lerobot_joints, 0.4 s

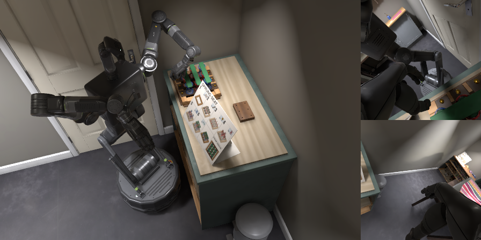R joints -10 146 39 114 -63 58 -124, 397 -175 464, 0 0 -100, 100 0 0, 96, tips 15 -12 123, 21 106 124, 4 106 125, -13 107 122, -28 104 102. L joints 59 127 -74 132 129 -91 -123, 70 409 216, -1 1 -100, 58 81 0, 44, tips 15 -17 124, 23 -76 126, 7 -76 126, -10 -40 66, -22 -39 60. Torso joints 369. Base. Camera 1108 -592 1607, -45 42 -79, 75 66 -8
{"right_j1.pos": -9.6, "right_j2.pos": 145.8, "right_j3.pos": 38.7, "right_j4.pos": 113.8, "right_j5.pos": -62.8, "right_j6.pos": 58.1, "right_j7.pos": -124.5, "right_grip.pos": 100, "right_thumb_x.pos": 15.0, "right_thumb_y.pos": -12.0, "right_thumb_z.pos": 123.1, "right_index_x.pos": 21.1, "right_index_y.pos": 105.6, "right_index_z.pos": 124.2, "right_middle_x.pos": 4.0, "right_middle_y.pos": 106.3, "right_middle_z.pos": 125.3, "right_ring_x.pos": -12.5, "right_ring_y.pos": 106.7, "right_ring_z.pos": 121.6, "right_little_x.pos": -28.2, "right_little_y.pos": 104.4, "right_little_z.pos": 102.2, "left_j1.pos": 59.0, "left_j2.pos": 126.6, "left_j3.pos": -73.8, "left_j4.pos": 132.2, "left_j5.pos": 128.7, "left_j6.pos": -91.1, "left_j7.pos": -123.3, "left_grip.pos": 46, "left_thumb_x.pos": 15.1, "left_thumb_y.pos": -17.1, "left_thumb_z.pos": 124.3, "left_index_x.pos": 23.5, "left_index_y.pos": -76.1, "left_index_z.pos": 125.6, "left_middle_x.pos": 6.8, "left_middle_y.pos": -76.1, "left_middle_z.pos": 125.6, "left_ring_x.pos": -9.9, "left_ring_y.pos": -39.9, "left_ring_z.pos": 65.8, "left_little_x.pos": -21.5, "left_little_y.pos": -38.6, "left_little_z.pos": 59.6, "t1.pos": 369.0, "forward.pos": 0.0, "left.pos": 0.0, "turn_left.pos": 0.0}

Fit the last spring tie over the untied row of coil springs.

{"right_j1.pos": -9.6, "right_j2.pos": 145.9, "right_j3.pos": 38.8, "right_j4.pos": 113.7, "right_j5.pos": -62.7, "right_j6.pos": 58.1, "right_j7.pos": -124.4, "right_grip.pos": 100, "right_thumb_x.pos": 14.9, "right_thumb_y.pos": -12.0, "right_thumb_z.pos": 123.1, "right_index_x.pos": 21.1, "right_index_y.pos": 105.6, "right_index_z.pos": 124.2, "right_middle_x.pos": 3.9, "right_middle_y.pos": 106.3, "right_middle_z.pos": 125.3, "right_ring_x.pos": -12.6, "right_ring_y.pos": 106.7, "right_ring_z.pos": 121.6, "right_little_x.pos": -28.2, "right_little_y.pos": 104.3, "right_little_z.pos": 102.2, "left_j1.pos": 59.8, "left_j2.pos": 128.0, "left_j3.pos": -71.3, "left_j4.pos": 138.1, "left_j5.pos": 131.5, "left_j6.pos": -89.7, "left_j7.pos": -118.9, "left_grip.pos": 46, "left_thumb_x.pos": 15.4, "left_thumb_y.pos": -16.5, "left_thumb_z.pos": 124.3, "left_index_x.pos": 23.4, "left_index_y.pos": -76.0, "left_index_z.pos": 125.6, "left_middle_x.pos": 6.8, "left_middle_y.pos": -76.2, "left_middle_z.pos": 125.6, "left_ring_x.pos": -10.0, "left_ring_y.pos": -39.9, "left_ring_z.pos": 65.8, "left_little_x.pos": -21.3, "left_little_y.pos": -38.6, "left_little_z.pos": 59.7, "t1.pos": 369.0, "forward.pos": -0.1, "left.pos": 0.1, "turn_left.pos": 0.0}
